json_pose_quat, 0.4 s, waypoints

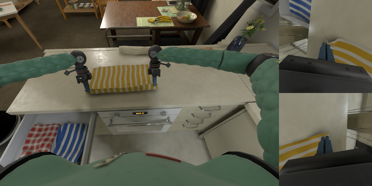R 632 -104 964, -42 -5 -91, -90 -10 42, 3. L 583 346 964, -42 -4 -91, 90 9 -42, 3. Base. Head 0 55. Camera 130 2 1578, 57 0 -82, 0 -100 0
{"right": {"position": [0.632, -0.104, 0.964], "rotation": [0.161, 0.726, -0.653, -0.143], "gripper": 0.003}, "left": {"position": [0.583, 0.346, 0.964], "rotation": [0.146, -0.654, -0.725, 0.161], "gripper": 0.003}, "base": [0.000, 0.000, 0.000], "head": [-0.002, 0.959]}

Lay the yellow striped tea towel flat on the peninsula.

{"right": {"position": [0.615, -0.105, 0.950], "rotation": [0.176, 0.725, -0.647, -0.158]}, "left": {"position": [0.565, 0.343, 0.949], "rotation": [0.161, -0.650, -0.722, 0.176], "gripper": 0.002}, "base": [0.000, 0.000, -0.001], "head": [-0.004, 0.955]}
